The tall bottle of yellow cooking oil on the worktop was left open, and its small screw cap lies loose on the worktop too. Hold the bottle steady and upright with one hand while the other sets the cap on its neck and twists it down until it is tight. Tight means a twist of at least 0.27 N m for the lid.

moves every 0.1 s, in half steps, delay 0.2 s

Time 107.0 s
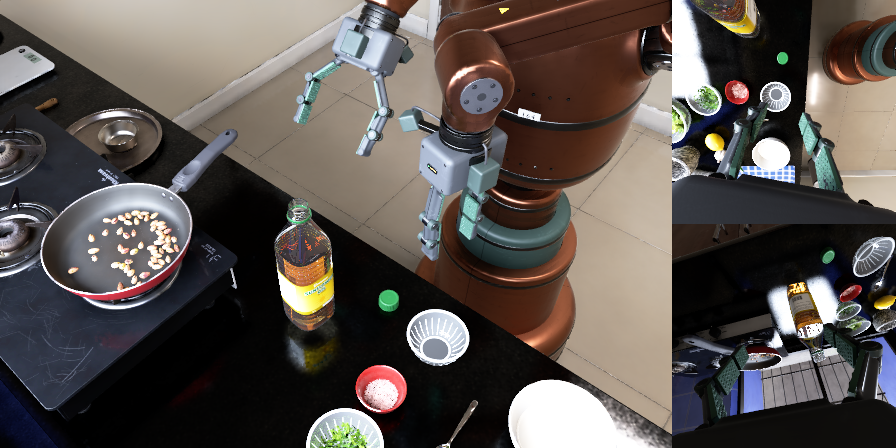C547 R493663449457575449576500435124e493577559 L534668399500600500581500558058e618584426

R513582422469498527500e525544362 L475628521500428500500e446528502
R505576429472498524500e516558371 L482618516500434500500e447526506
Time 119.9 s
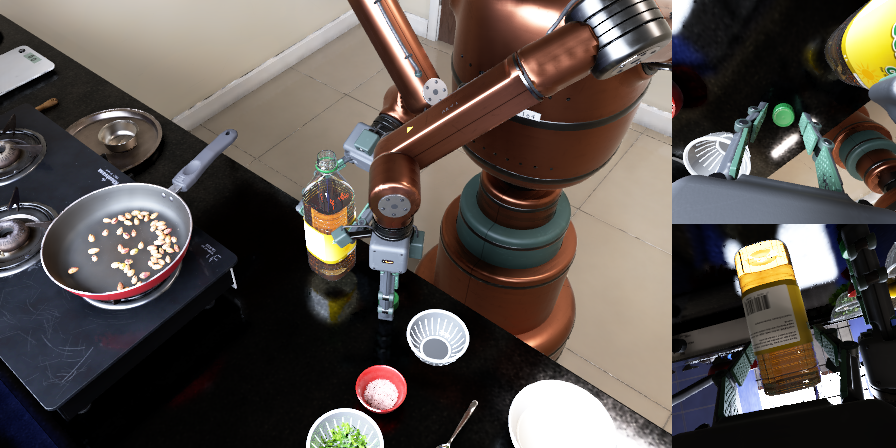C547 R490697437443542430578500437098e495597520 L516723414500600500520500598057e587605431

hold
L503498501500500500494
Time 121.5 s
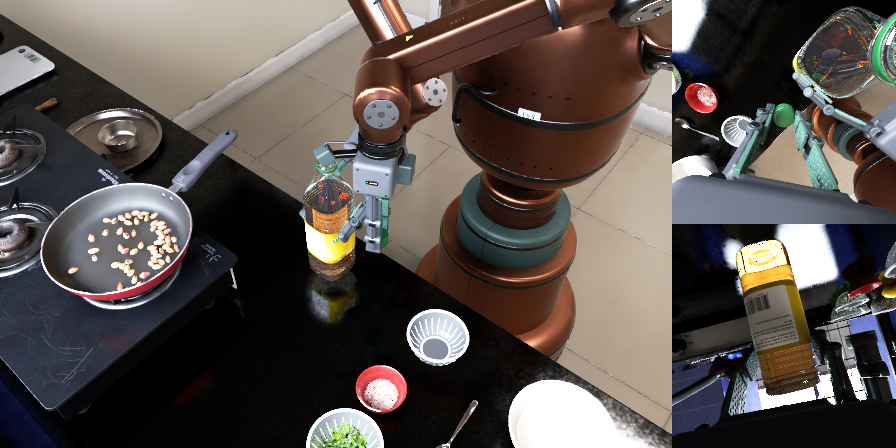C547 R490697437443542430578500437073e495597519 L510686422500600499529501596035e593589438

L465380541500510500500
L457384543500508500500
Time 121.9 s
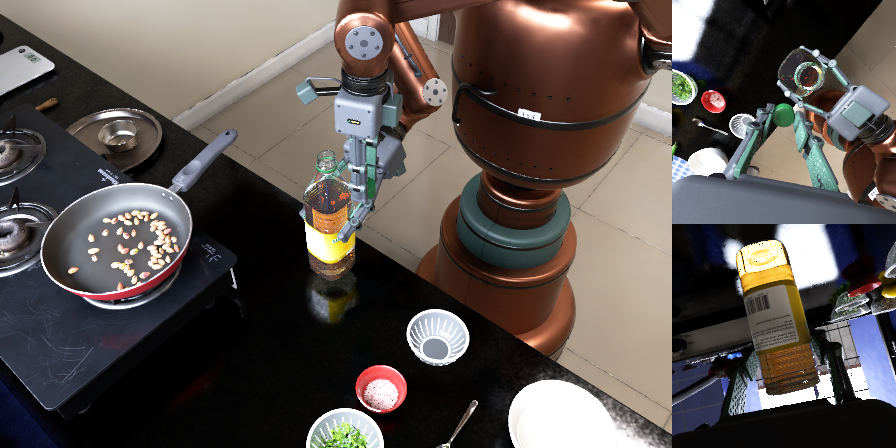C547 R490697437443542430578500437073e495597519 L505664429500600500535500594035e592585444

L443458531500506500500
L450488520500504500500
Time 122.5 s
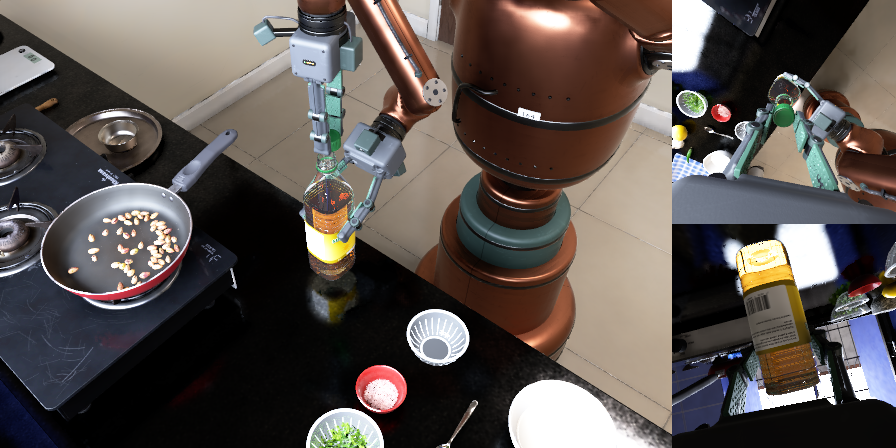C547 R490697437443542430578500437073e495597519 L491649437500600500539500592035e579590455

hold
hold
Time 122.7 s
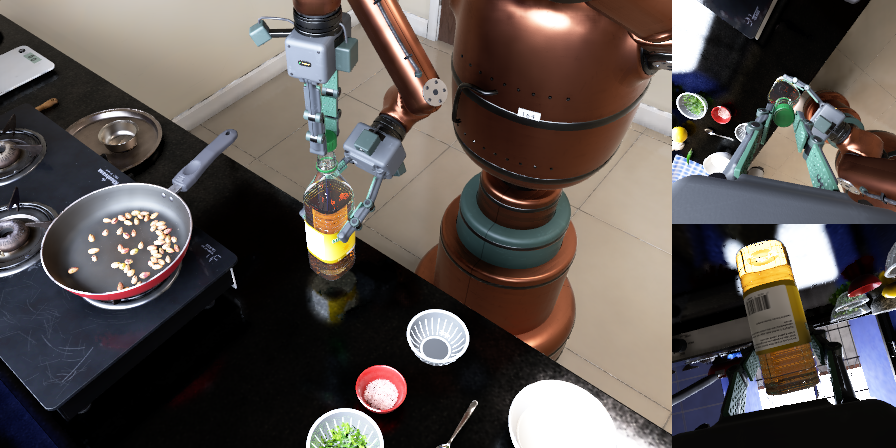C547 R490697437443542430578500437073e495597519 L490649438500600500539500592035e578591456

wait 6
L501508502
L501518502
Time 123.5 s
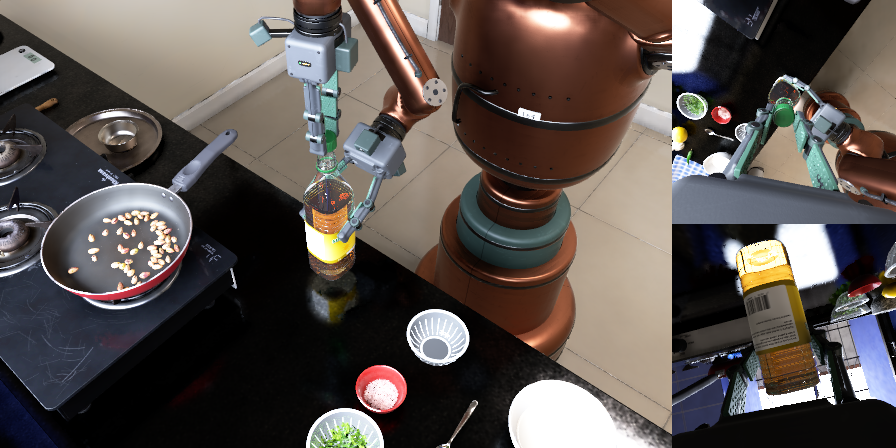C547 R490697437443542430578500437073e495597519 L490649438500600500539500592035e578591456

L503526501
L500526500
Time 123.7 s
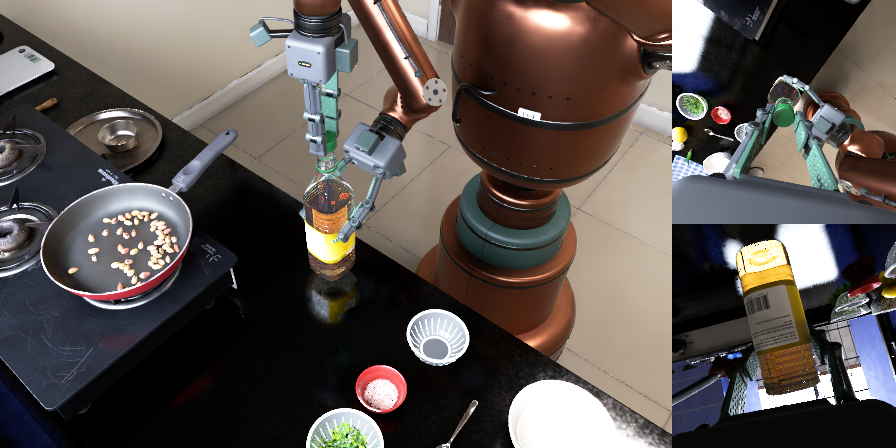C547 R490697437443542430578500437073e495597519 L490650438500600500539500592035e578591455

L500524500
L500520500
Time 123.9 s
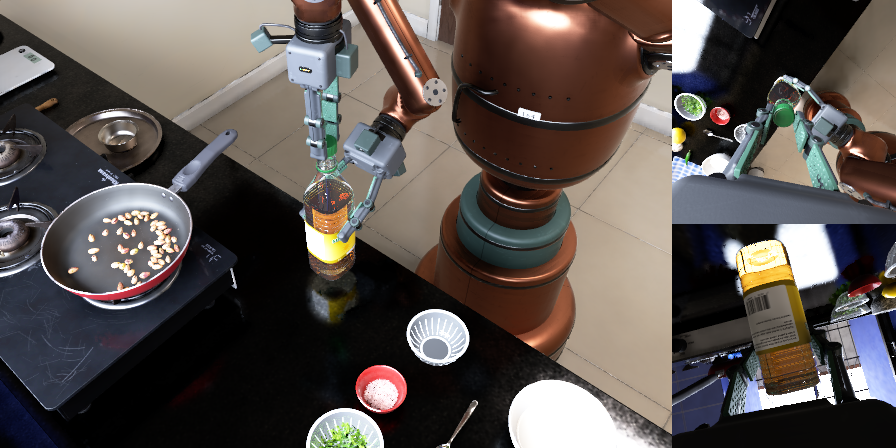C547 R490697437443542430578500437073e495597519 L491652438500600500539500592035e578591455

L501514502
hold
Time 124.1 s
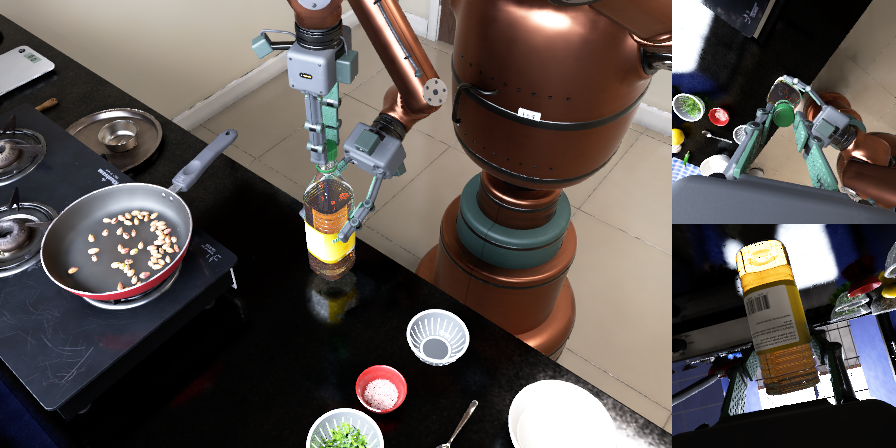C547 R490697437443542430578500437073e495597519 L491655438500600500539500592035e578592454

hold
hold
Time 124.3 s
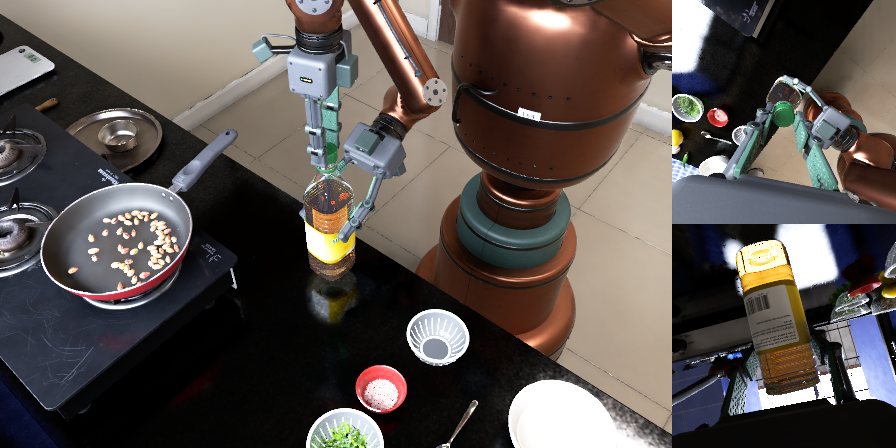C547 R490697437443542430578500437073e495597519 L491656438500600500539500592035e578592453

L500510500
L500518500500506500500
L500518500500528500500e501504496
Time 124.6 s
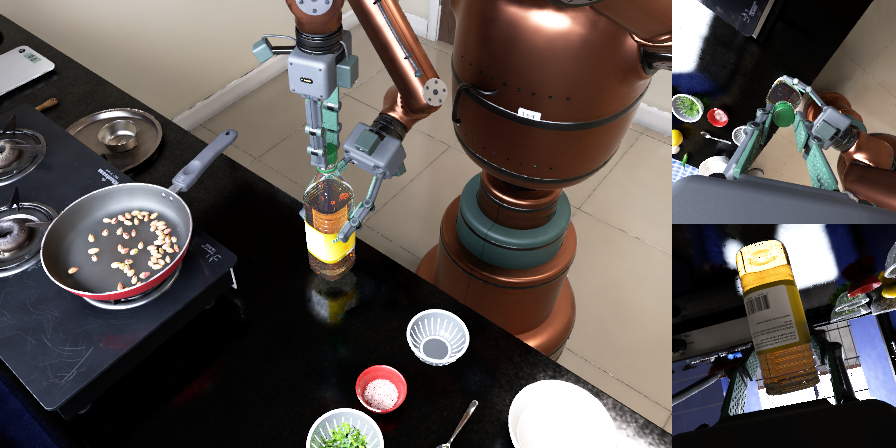C547 R490697437443542430578500437073e495597519 L491656438500600500539500592035e579592453

L500508500500554500500e502504493
L500506500500586500500e503508484
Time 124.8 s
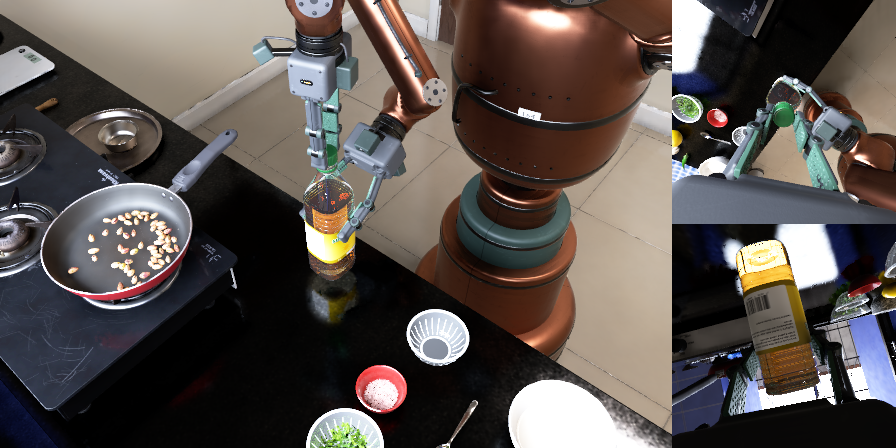C547 R490697437443542430578500437073e495597519 L491657438500600500540500592035e579592453

L501506502500610500500
L500506500500624500500
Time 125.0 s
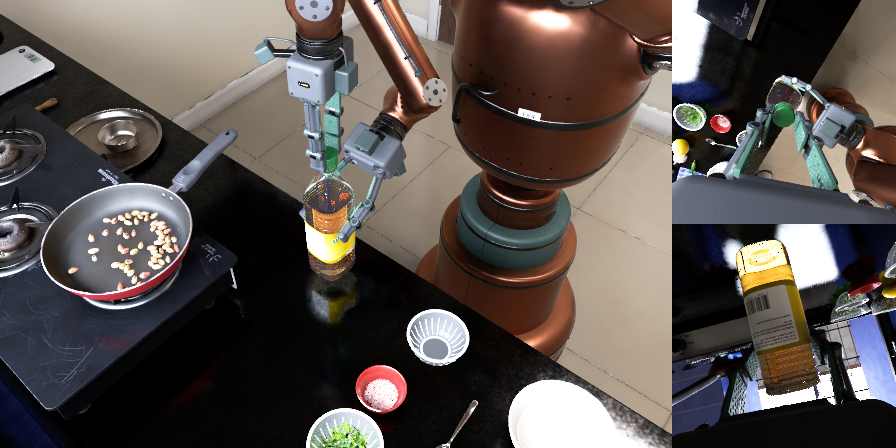C547 R490697437443542430578500437073e495597519 L491658438500600500552500585035e579592453

L500506500500628500500e505520471
L500504500500630500500
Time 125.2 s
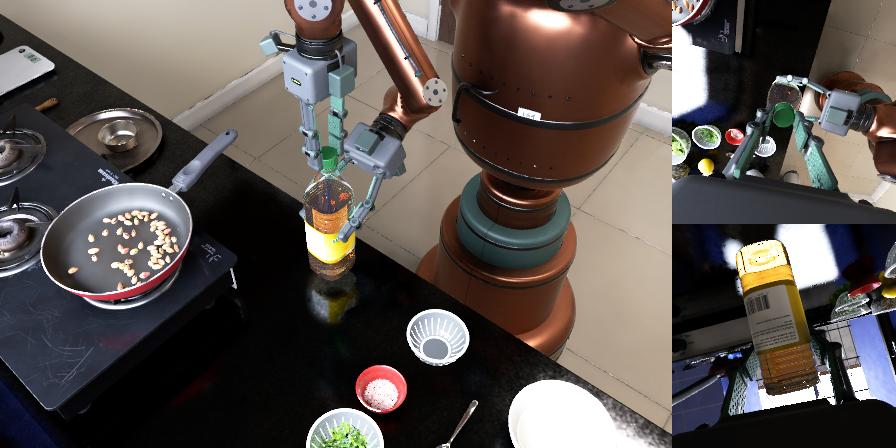C547 R490697437443542430578500437073e495597519 L491658438500600500576500565035e579593451

L502504499500630500500e505518475
L502504499500630500500
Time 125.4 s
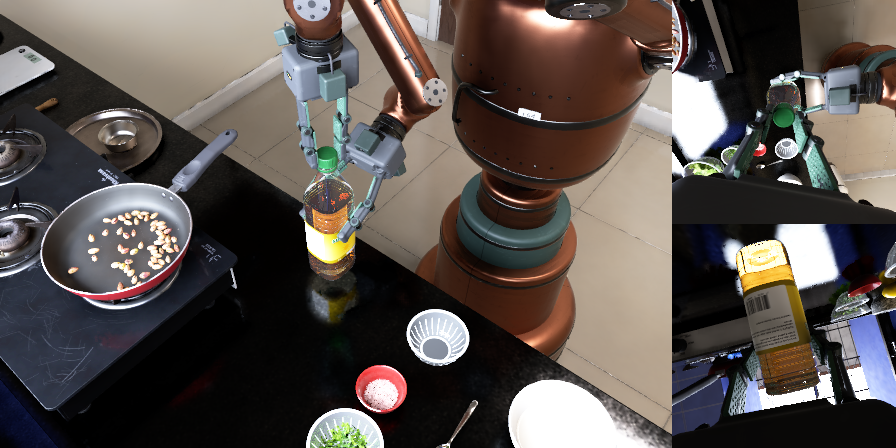C547 R490697437443542430578500437073e495597519 L491658438500600500595500532035e579595448

L502504499500630500500
L502504499500630500500e503520476
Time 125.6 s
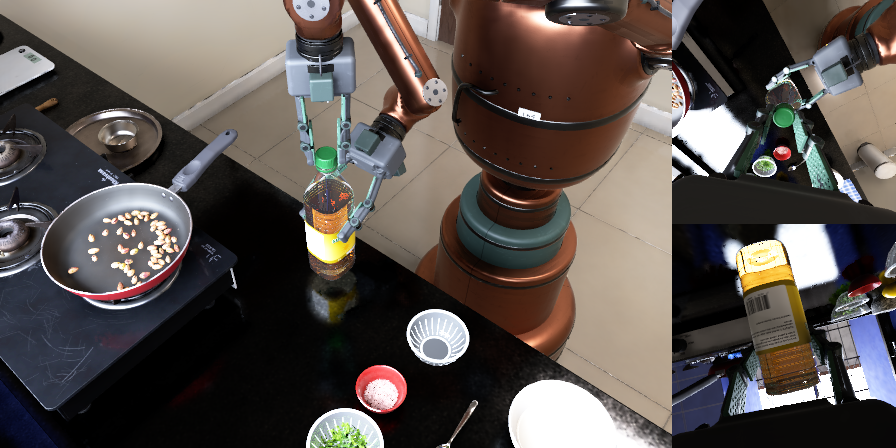C547 R490697437443542430578500437073e495597519 L491658438500600500600500493035e580597446

L502504499500630500500
L502504499500630500500
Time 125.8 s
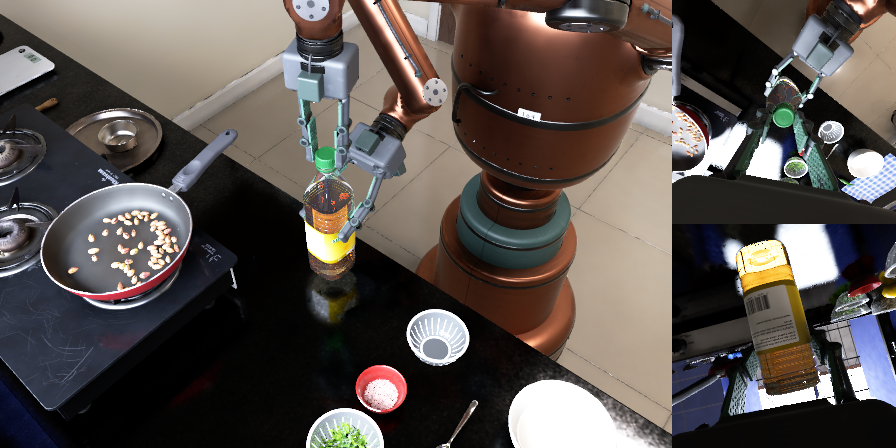C547 R490697437443542430578500437073e495597519 L491658438500600500589500455035e580599444

L500504500502630499500e499524484
L500502500502630499500
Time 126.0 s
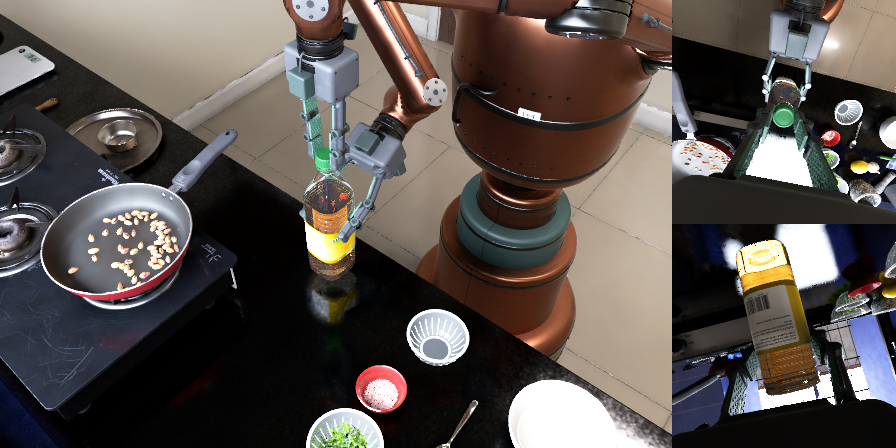C547 R490697437443542430578500437073e495597519 L491658438500600500565500424035e580600442

L500502500500630500500
L500502500500630500500e500520485
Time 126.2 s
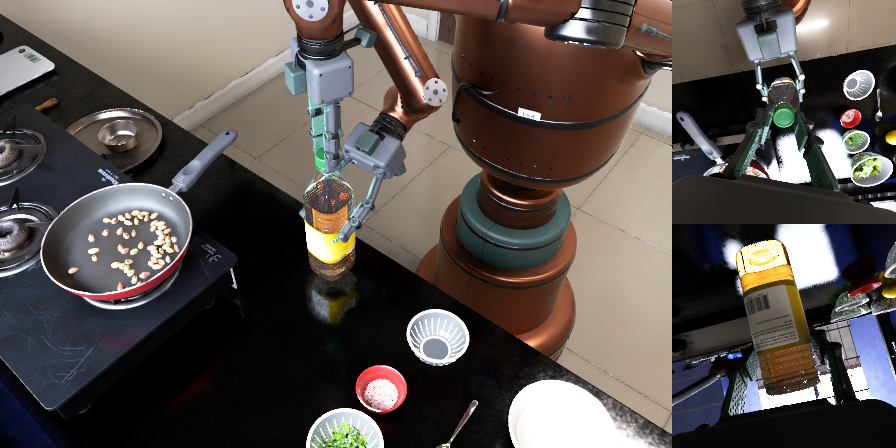C547 R490697437443542430578500437073e495597519 L491658438500600500531500405035e580602440

L499502498502628499500
L499502498500628500500
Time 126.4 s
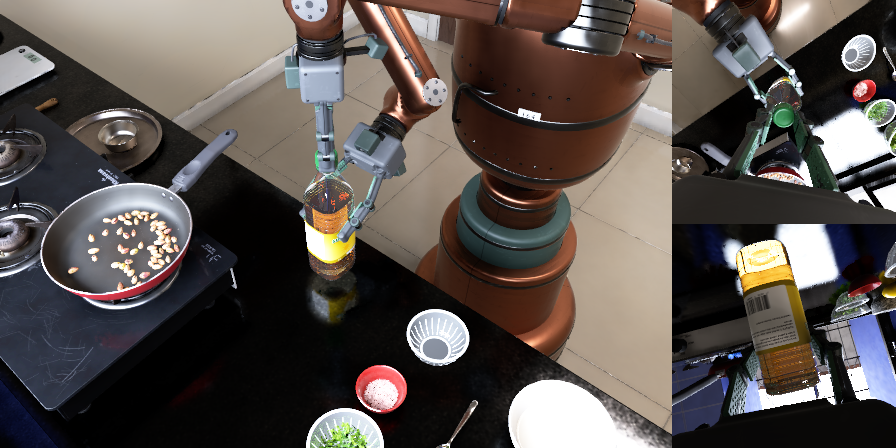C547 R490697437443542430578500437073e495597520 L491658438500600500492500400035e580604439

L499502498500628500500e499518490
L500502500500630500500
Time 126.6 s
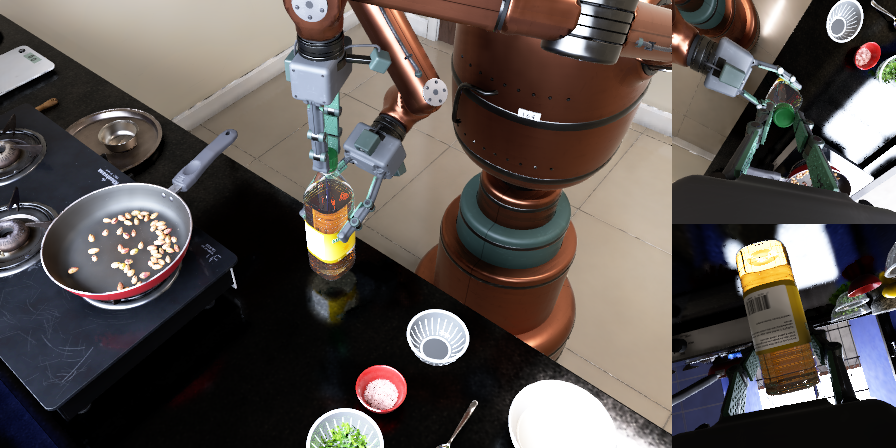C547 R490697437443542430578500437073e495597520 L491658438500600500455500411035e579606438

L500502500500630500500
L500500500500628500500e494516494
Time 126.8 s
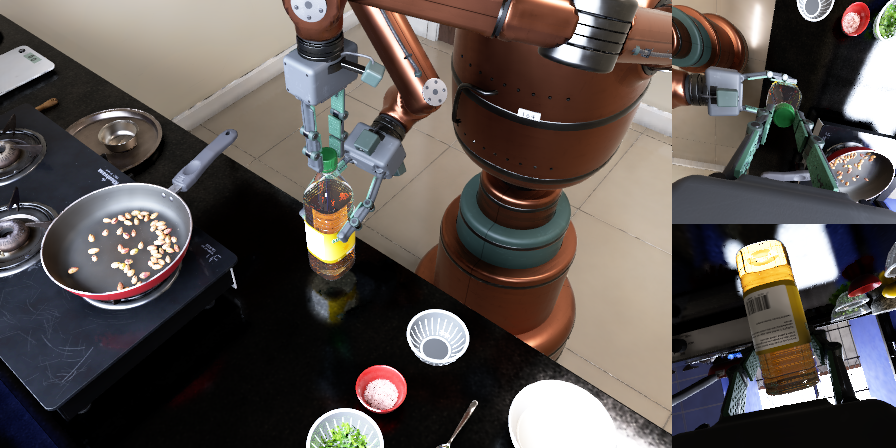C547 R490697437443542430578500437073e495597520 L491658438500600500424500435035e579608437

L500500500500626500500
L500500500500620500500
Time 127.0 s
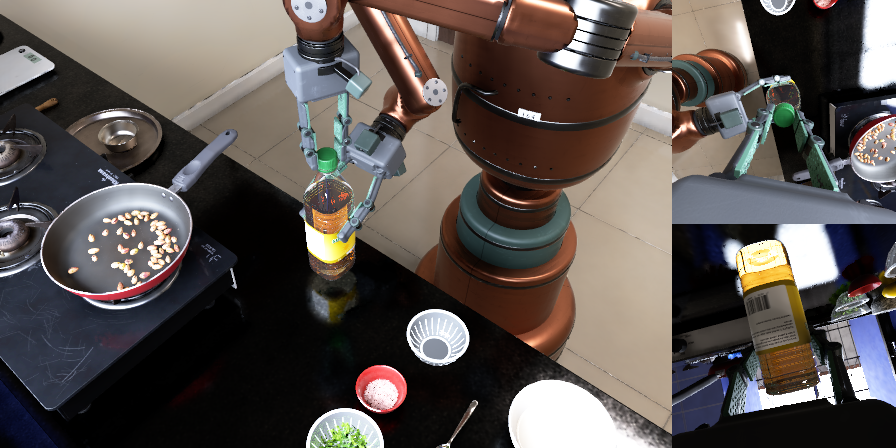C547 R490697437443542430578500437073e495597520 L491658438500600500405500470035e579609436

L500500500500610500500
L500500500500596500500e497508499
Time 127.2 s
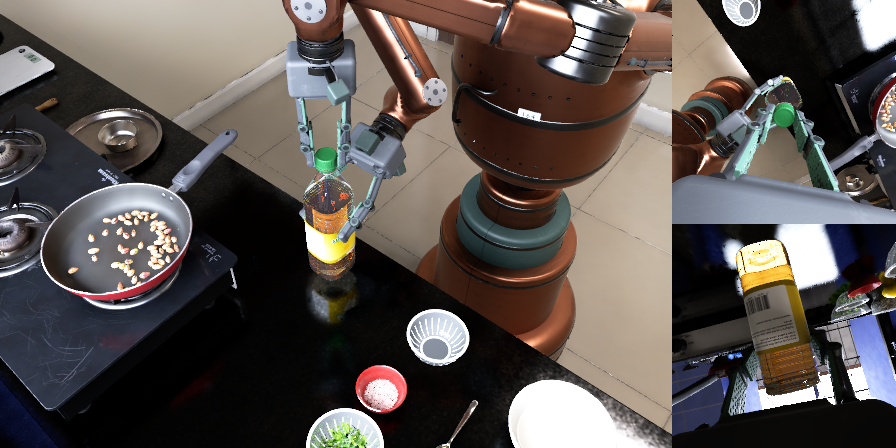C547 R490697437443542430578500437073e495597519 L491659438500600500400500508035e579611435

L501500502500580500500
L501500502500554500500
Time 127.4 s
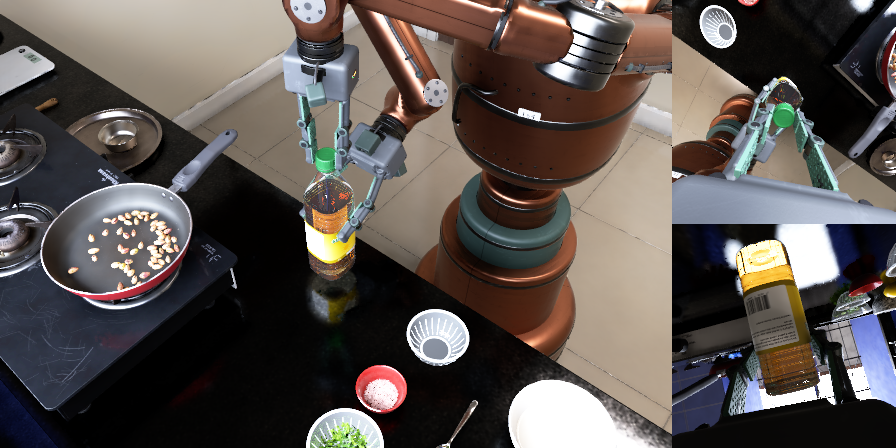C547 R490697437442542430577500436073e495597519 L491659437500600500409500540035e578613435

hold
hold
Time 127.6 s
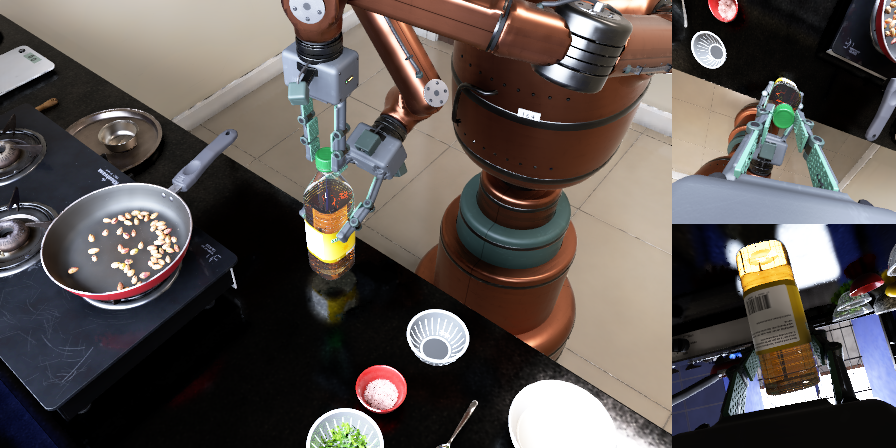C547 R490697437442542431577500436073e495597519 L490659437500600500421500562036e578613435

hold
hold
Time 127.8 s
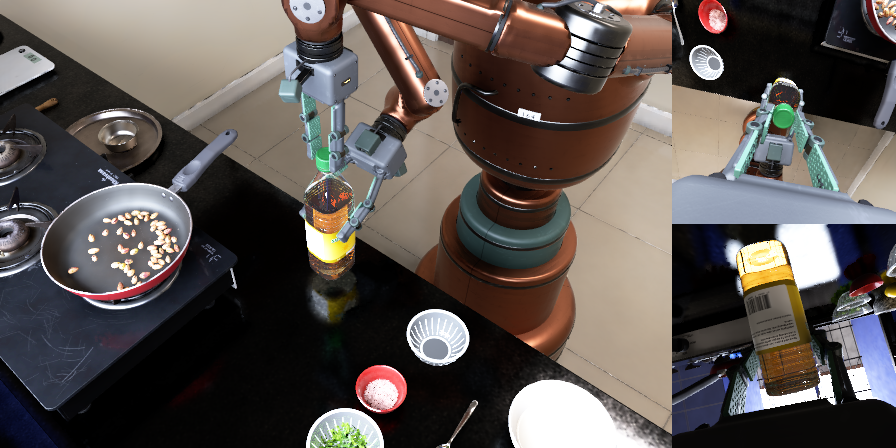C547 R490697437442542430577500436073e495597519 L490659437500600500429500570036e578613435

L503500501500526500500
L501500502500546500500
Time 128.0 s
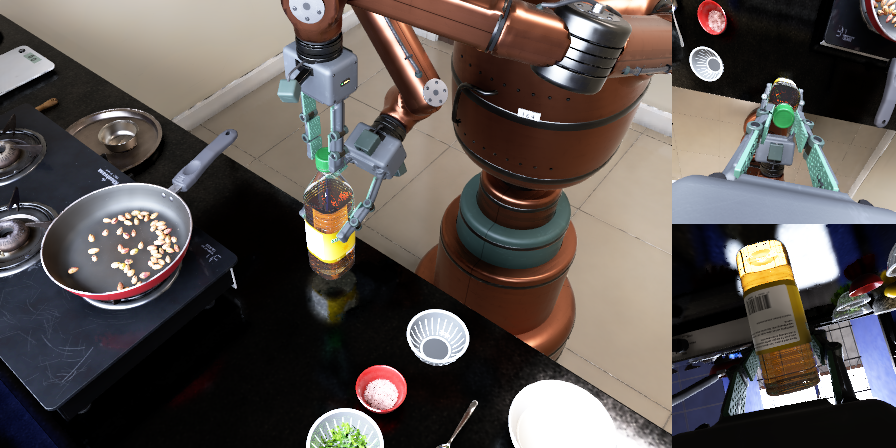C547 R490697437442542430577500436073e495597519 L490659438500600500429500570036e578613435

L500500500500544500500
L500500500
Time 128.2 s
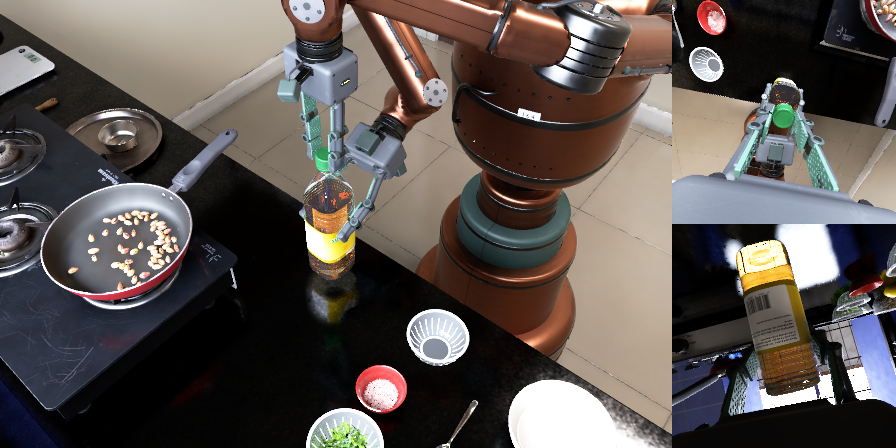C547 R490697437442542430577500436073e495597519 L490659438500600500431500572036e578613435

hold
hold
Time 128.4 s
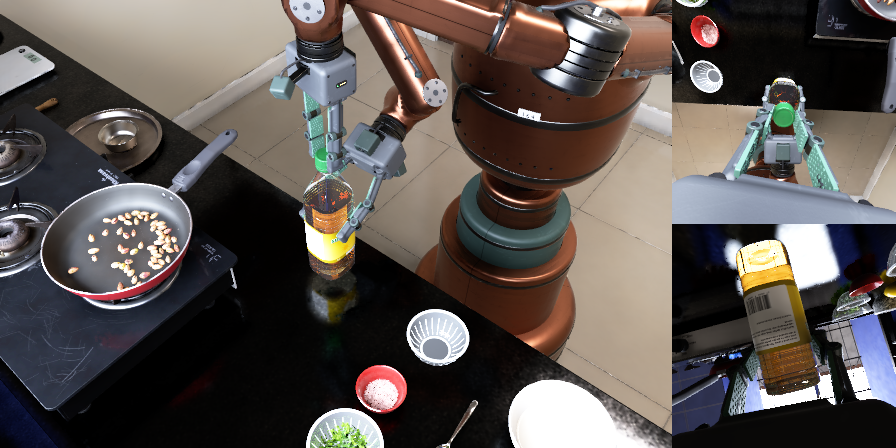C547 R490697437442542430577500436073e495597519 L491659438500600500443500582036e578614434

L500500500500504500521
hold
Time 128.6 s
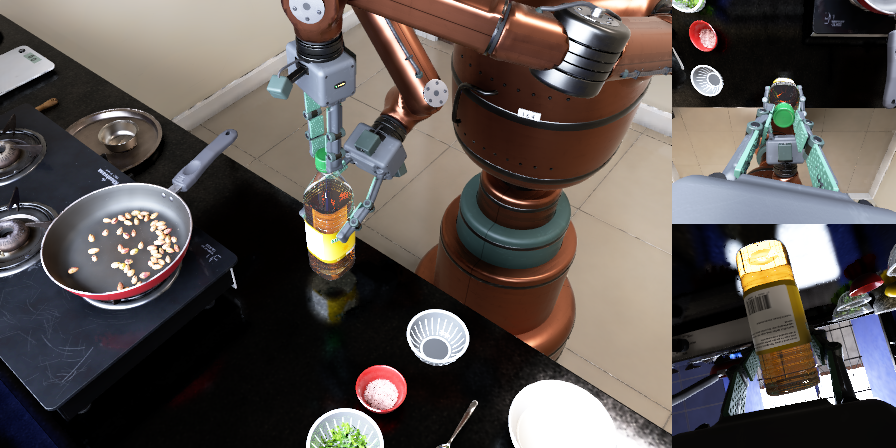C547 R490697437442542430577500436073e495597519 L490659438500600500445500583035e578614434

hold
hold
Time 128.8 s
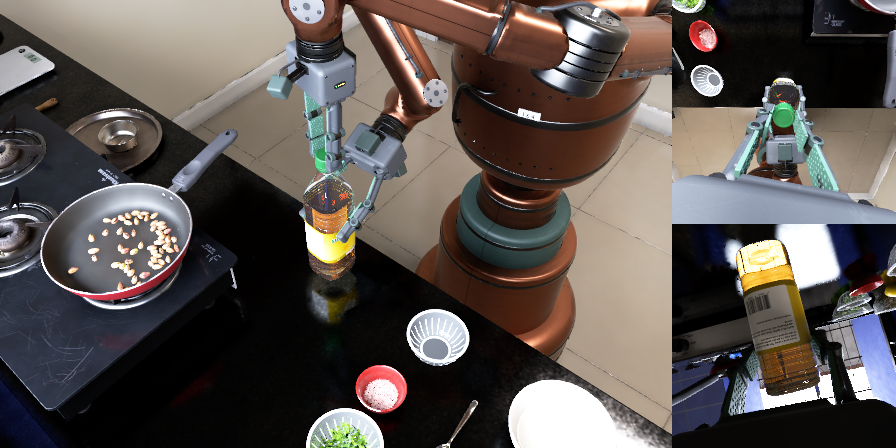C547 R490697437442542430577500436073e495597519 L490659438500600501445500584035e577614434

hold
hold
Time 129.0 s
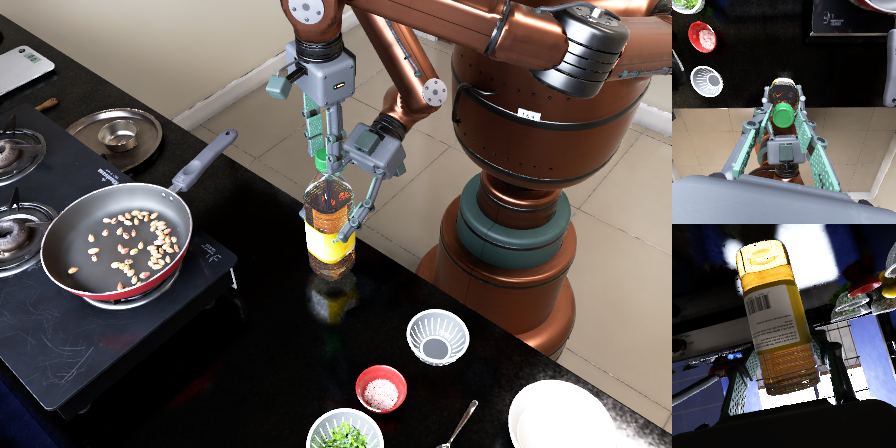C547 R490697437443542430578500437073e495597519 L490659438500600501446499584047e577615435

L503496501
L503478501
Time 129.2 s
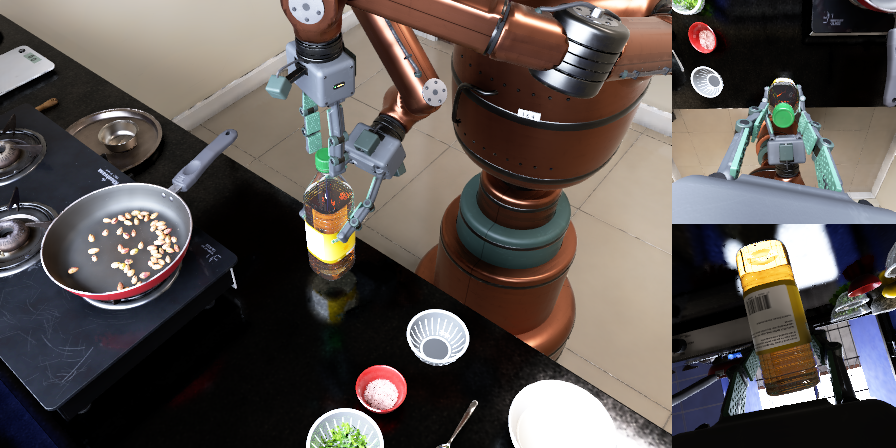C547 R490697437443542430578500437073e495597520 L490659438500600501446499584056e577615435

R501496502 L508454498
R501482502 L529434491e519460500
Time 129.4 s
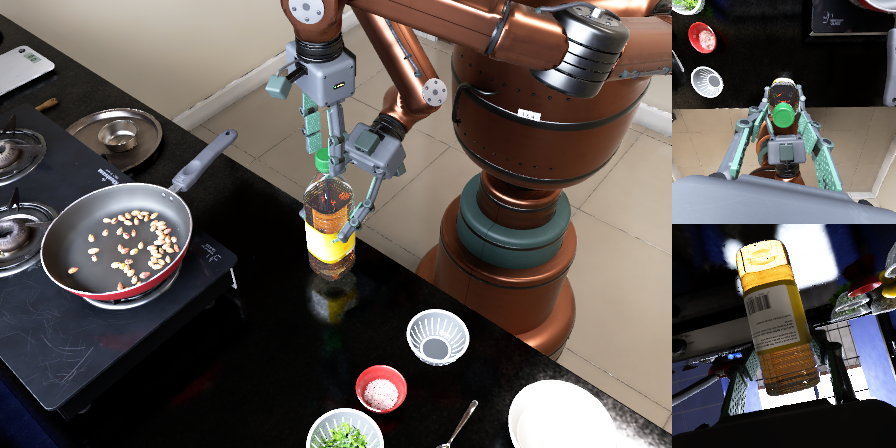C547 R490697437443542430578500437073e495597520 L490659438500600501446500584056e577614434

R499466498 L557426480e551438482
R495460485 L589436469e583442450
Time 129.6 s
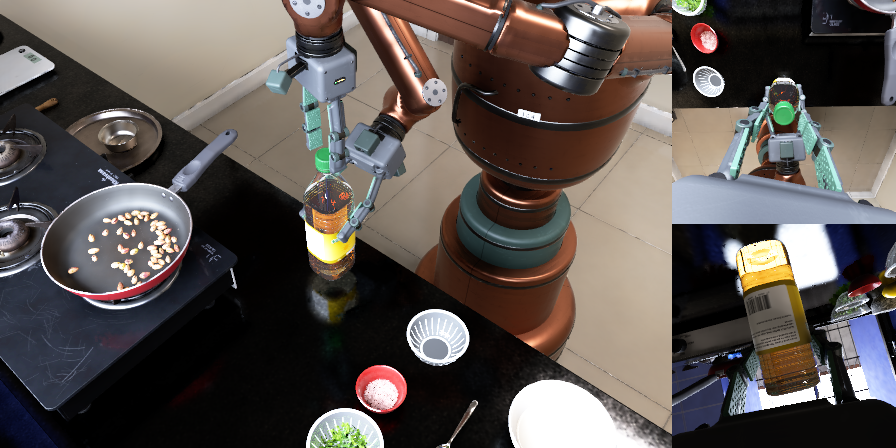C547 R490697437443542430578500437073e495597520 L491655437500600500446500584056e577613435

R491466465 L610452463e604446437
R482478438 L619468458e616452436
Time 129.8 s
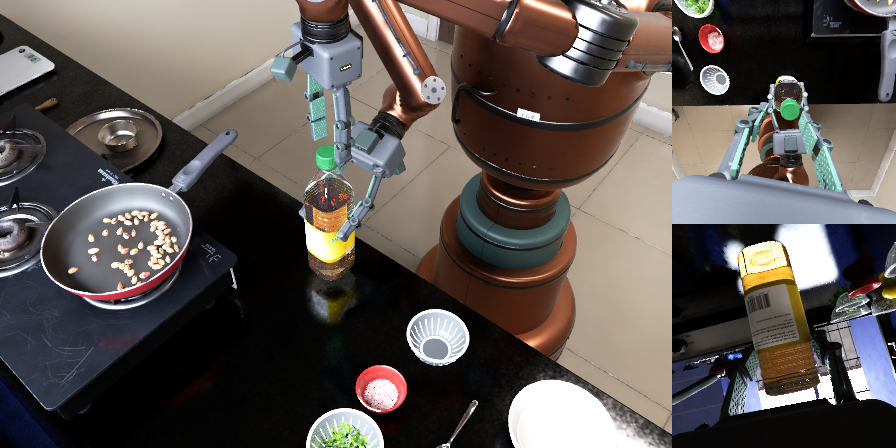C547 R489696437443543430578500437073e495595521 L494649436500600500446500584056e581608434

R470486413 L616474457
R464490400 L604476465
